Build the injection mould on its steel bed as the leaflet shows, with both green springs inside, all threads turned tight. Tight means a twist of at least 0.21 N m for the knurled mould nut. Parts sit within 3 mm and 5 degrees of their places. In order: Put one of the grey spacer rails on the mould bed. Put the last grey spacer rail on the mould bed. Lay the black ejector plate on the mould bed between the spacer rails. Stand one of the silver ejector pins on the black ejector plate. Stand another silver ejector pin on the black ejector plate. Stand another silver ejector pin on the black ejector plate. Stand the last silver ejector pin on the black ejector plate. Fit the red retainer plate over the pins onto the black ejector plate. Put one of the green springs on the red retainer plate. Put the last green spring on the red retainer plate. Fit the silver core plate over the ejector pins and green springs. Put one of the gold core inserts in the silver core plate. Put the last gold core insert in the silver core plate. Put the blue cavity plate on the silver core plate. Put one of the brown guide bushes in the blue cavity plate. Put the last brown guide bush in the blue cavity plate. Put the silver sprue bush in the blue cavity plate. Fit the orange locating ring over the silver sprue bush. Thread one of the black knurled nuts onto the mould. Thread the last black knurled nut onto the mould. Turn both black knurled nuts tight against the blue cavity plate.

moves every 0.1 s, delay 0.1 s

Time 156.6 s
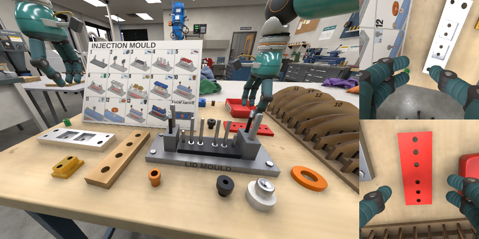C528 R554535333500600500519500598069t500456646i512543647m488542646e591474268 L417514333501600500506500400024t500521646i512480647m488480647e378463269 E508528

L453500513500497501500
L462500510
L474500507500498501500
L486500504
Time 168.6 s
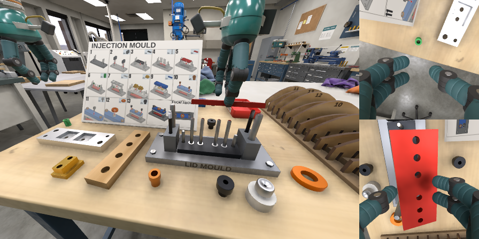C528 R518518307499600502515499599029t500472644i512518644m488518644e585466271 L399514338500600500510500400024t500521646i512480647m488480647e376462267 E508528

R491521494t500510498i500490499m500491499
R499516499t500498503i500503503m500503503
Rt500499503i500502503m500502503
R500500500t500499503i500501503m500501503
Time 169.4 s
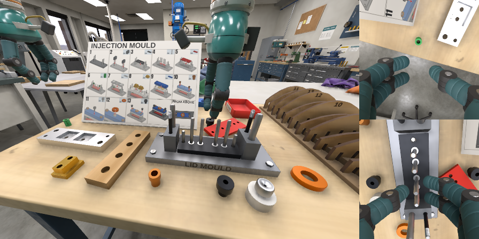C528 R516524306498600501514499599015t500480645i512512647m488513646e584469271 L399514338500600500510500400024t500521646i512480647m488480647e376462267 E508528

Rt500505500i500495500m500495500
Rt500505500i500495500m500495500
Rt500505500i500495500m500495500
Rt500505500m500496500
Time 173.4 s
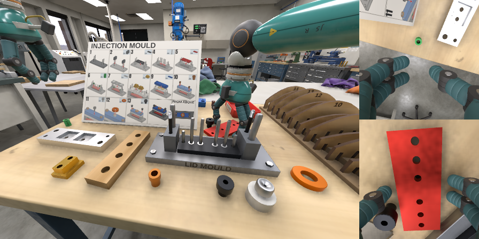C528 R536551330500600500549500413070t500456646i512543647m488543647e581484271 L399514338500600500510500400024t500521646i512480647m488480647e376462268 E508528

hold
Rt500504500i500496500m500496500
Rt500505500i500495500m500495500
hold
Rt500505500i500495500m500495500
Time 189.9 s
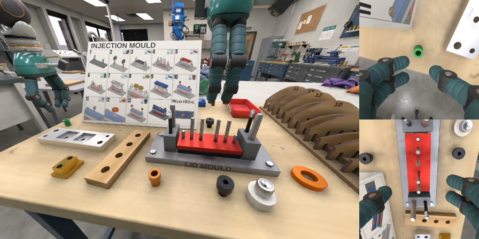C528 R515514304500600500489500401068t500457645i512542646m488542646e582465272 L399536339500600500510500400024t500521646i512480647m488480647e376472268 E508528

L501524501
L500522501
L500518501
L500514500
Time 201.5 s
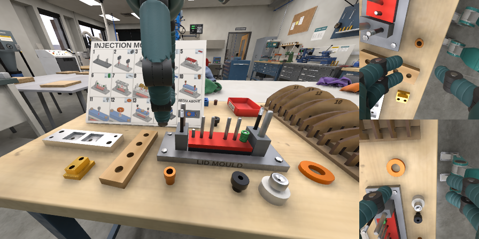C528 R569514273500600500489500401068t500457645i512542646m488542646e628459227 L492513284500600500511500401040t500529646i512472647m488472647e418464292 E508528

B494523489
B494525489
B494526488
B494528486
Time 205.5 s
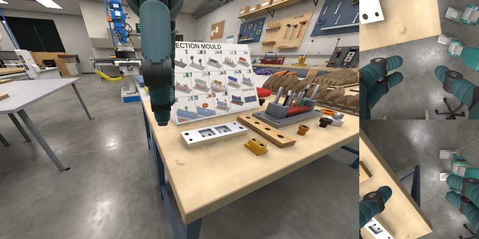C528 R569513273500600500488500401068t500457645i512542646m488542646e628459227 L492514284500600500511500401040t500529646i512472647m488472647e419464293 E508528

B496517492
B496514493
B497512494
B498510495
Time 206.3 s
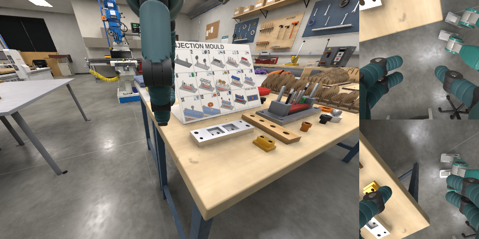C528 R569513273500600500488500401068t500457645i512542646m488542646e628459227 L492514284500600500511500401040t500529646i512472647m488472647e419464293 E508528

B500501499
B501503498
B502506496
B503510494
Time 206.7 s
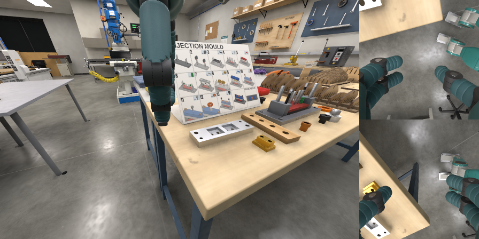C528 R569514273500600500489500401068t500457645i512542646m488542646e628459227 L492513284500600500511500401040t500529646i512472647m488472647e418464293 E508528

B504513492
B505515490
B506518489
B507520487
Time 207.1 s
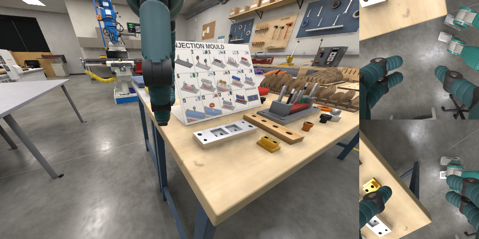C528 R569514273500600500489500401068t500457645i512542646m488542646e628459227 L492514284500600500511500401040t500529646i512472647m488472647e418464293 E508528

B508522486
B509525484
B510528482
B511529481
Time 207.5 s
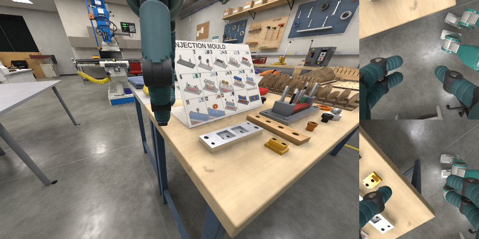C528 R569514273500600500489500401068t500457645i512542646m488542646e628459227 L492514284500600500511500401040t500529646i512472647m488472647e418464293 E508528

B511531480
B512533479
B512535478
B513536477
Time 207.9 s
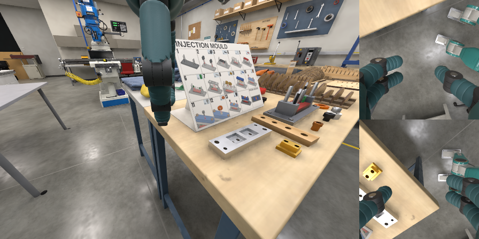C528 R569514273500600500488500401068t500457645i512542646m488542646e628459227 L492514284500600500511500401040t500529646i512472647m488472647e419464292 E508528

B513537476
B514538476
B514539475
B514539475
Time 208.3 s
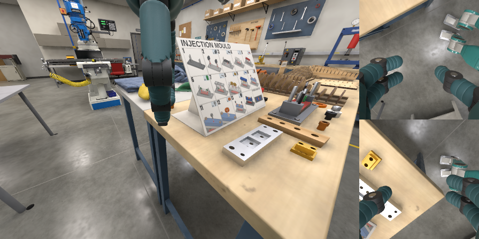C528 R569514273500600500488500401068t500457645i512542646m488542646e628459227 L492514284500600500511500401040t500529646i512472647m488472647e419464293 E508528

B514539474
B514539474
B514539474
B514539475
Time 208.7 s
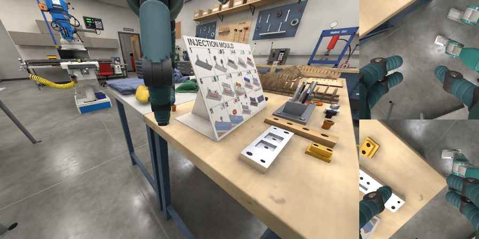C528 R569514273500600500489500401068t500457645i512542646m488542646e628459227 L492514284500600500511500401040t500529646i512472647m488472647e419464293 E508528

B514539476
B514538476
B514537476
B513536477
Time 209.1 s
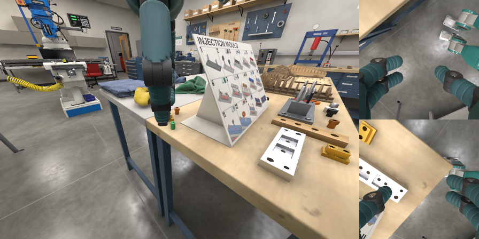C528 R569514273500600500488500401068t500457645i512542646m488542646e628459227 L492514284500600500511500401040t500529646i512472647m488472647e419464293 E508528

B512534478
B511532479
B511530480
R501500500 B510529482
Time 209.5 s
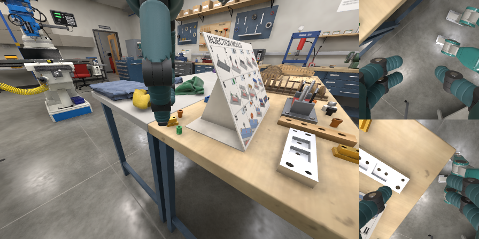C528 R569513273500600500488500401068t500457645i512542646m488542646e628459227 L492514284500600500511500401040t500529646i512472647m488472647e419464293 E508528

B510527483
B509525484
B508522486
B506519488
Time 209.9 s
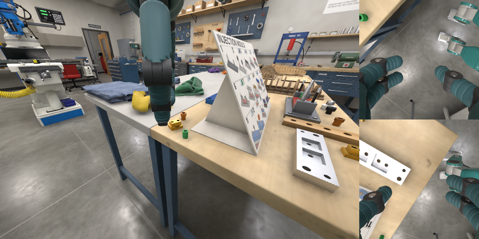C528 R569513273500600500488500401068t500457645i512542646m488542646e628459227 L492514284500600500511500401040t500529646i512472647m488472647e419464292 E508528

B506517489
B505515490
B504512492
B503508495
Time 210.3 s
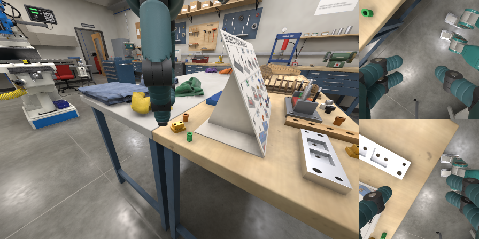C528 R569513273500600500488500401068t500457645i512542646m488542646e628459227 L492514284500600500511500401040t500529646i512472647m488472647e419464292 E508528

B502505497
hold
hold
R494500499501496500500t500502500i500498500m500498500 L496504510500496500500t500499500i500502500m500502500
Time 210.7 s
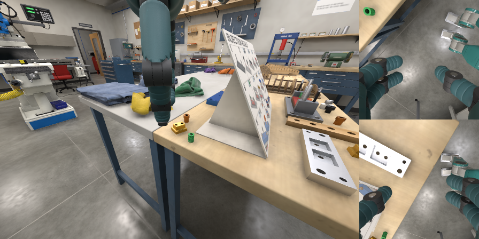C528 R569513273500600500488500401068t500457645i512542646m488542646e628459227 L492514284500600500511500401040t500529646i512472647m488472647e419464292 E508528

R487501499501490499500t500510500i500490500m500490500 L492509522500491500500t500497499i500503499
R480502499502486498500t500512500i500488500m500488500 L488514534500487500500t500493498i500505499m500505499
R476502499502483498500t500512500i500488500m500488500 L486517541500484500500t500499500i500501500m500501500
R474502498502482498500t500511500i500488500m500488500 L488519545500483500500
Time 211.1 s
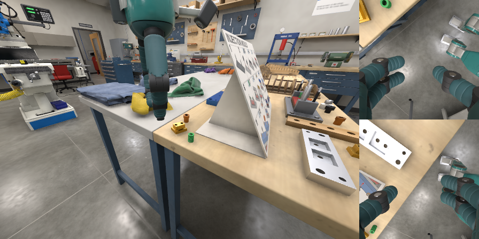C528 R561514272502600502508502400047t500467645i512531646m488532646e625461234 L488519297500600500529500404032t500524644i512475646m488475646e414467291 E508528

R474502497502481497500t500511500i500489500m500489500 L492520547501484500500t500503501
R474502497502481497500t500502500i500498500m500498500 L502521546501487500500
R474502498502481497500t500509498i500493499m500493499 L512521544501490500500
R474502498502481497500t500501500i500499500m500499500 L521520540501494500500
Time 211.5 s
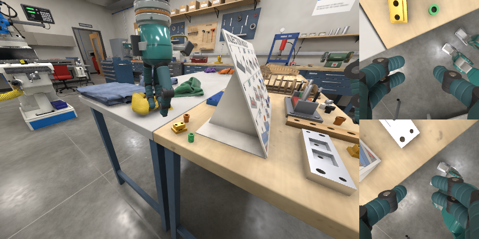C528 R550515271505600506536504407031t500475645i512524646m488524646e618464245 L489528317500600499548500412036t500527645i512474647m488474647e418472292 E508528

R474502498501481497500t500508498i500493498m500494498 L527517535501497500500
R475502498501482497500t500500502i500499501m500499501 L525514526
R475502498501483497500t500504499i500496499m500497499 L519510517
R480502498501486498500t500511497i500491498m500491498 L511504509
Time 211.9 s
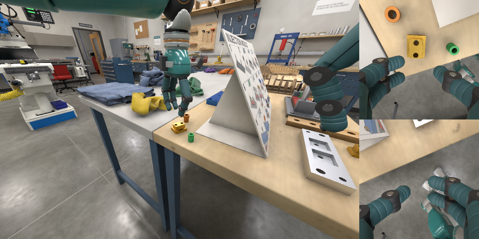C528 R539516271508599510560503420023t500480645i512519646m488520646e608466256 L498534329500600499550500413036t500527645i512474647m488474647e432475294 E508528

R486501498501490498500t500499501i500501501m500500501
R493501499500495499500i500503501
hold
hold
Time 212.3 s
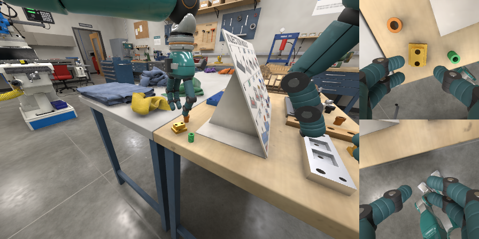C528 R536516270509599511567502426022t500480646i512519646m488519647e605466259 L499535330500600500550500413036t500527645i512474647m488474647e434475294 E508528

Rt500499500m500501500
L500502500
L499510500
L498518500
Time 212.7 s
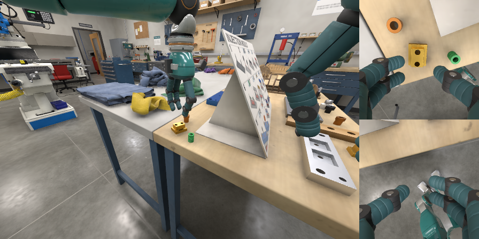C528 R536516270508599511567502426024t500479646i512520646m488520647e605466259 L499536330500600500550500413036t500527645i512474647m488474647e433476294 E508528

L499523501
L499523501
L499519500
L500514500
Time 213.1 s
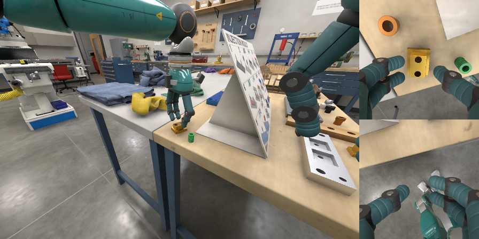C528 R536516270508599511567502426024t500479646i512520646m488520647e605466259 L499545330500600500550500413036t500527645i512474647m488474647e434480294 E508528

L500508500
L500503500
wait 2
Lt500495500i500505500m500505500
hold
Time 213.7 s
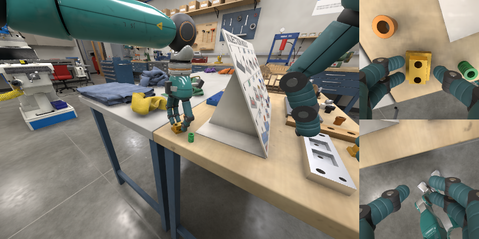C528 R536516270508599511567502426024t500479646i512520646m488520647e605466259 L499548330500600500550500413035t500526645i512475647m488475647e434481293 E508528

Li500505500m500505500
Lt500495500i500505500m500505500
Lt500495500i500505500m500505500
Li500505500m500505500
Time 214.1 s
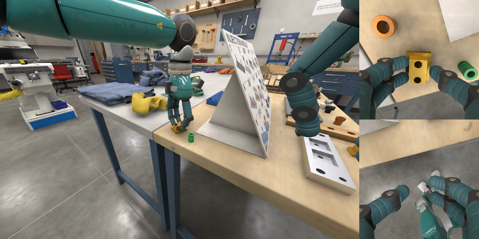C528 R536516270508599511567502426024t500479646i512520646m488520647e605466259 L499548330500600500550500413022t500520645i512481647m488481647e434481293 E508528

Lt500495500i500506500m500505500
Lt500497499i500503499m500503499
Lt500490496i500508497m500508497
Lt500483492i500513494m500513494
R498500502500497500500 L500493500t500481491i500515494m500514494
R494501505500493499500 L500481500i500515494m500515494
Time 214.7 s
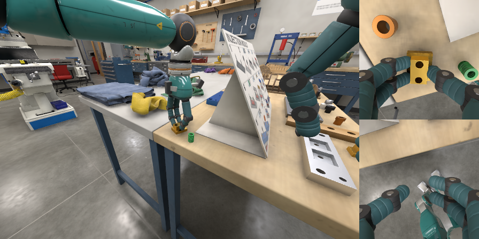C528 R535516271508599511568502427024t500479646i512520646m488520647e605466259 L499547330500600500550500413017t500517645i512483646m488483646e434481293 E508528

R489501508500489499500 L496468498
R486502511499485498500 L488462493
R484503513498482498500 L478462487
R483503513498481498500 L468469481
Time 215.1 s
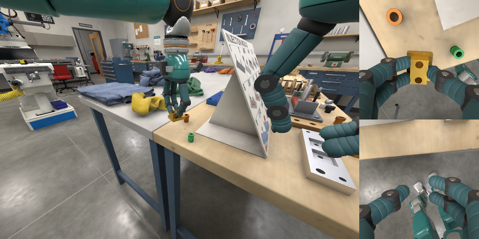C528 R530517275508599511582499443024t500479646i512520646m488520647e599467263 L493532327500600501550501413016t500517645i512483646m488483646e426473294 E508528

R483503513499481498500 L461474477
R483502514499480498500 L458476475
R483502514499481498500 L458477475
R483503514499481498500 L458477474499499500500
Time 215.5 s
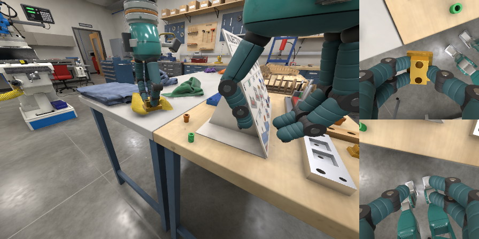C528 R522518281508599511595495469024t500479646i512520646m488520647e592468268 L476521317500600501550501413016t500517645i512483646m488483646e407468289 E508528

R483503513499481498500 L459477475
R483502513499481498500 L460478476499500500500
R483503514499481498500 L465481479
R483503514499481498500 L473486484
